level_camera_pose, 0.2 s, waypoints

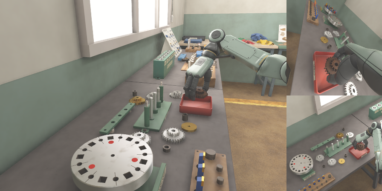R 243 331 849, 0 100 0, -82 0 -58, 62, tips 19 16 149, 30 99 150, 8 95 149, -14 52 67. Base. Camera 395, 0 37 93, 100 1 0
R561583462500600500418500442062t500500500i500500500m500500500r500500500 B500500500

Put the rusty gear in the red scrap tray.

R563586461500600500418500442048t504538491i499477497m500483496
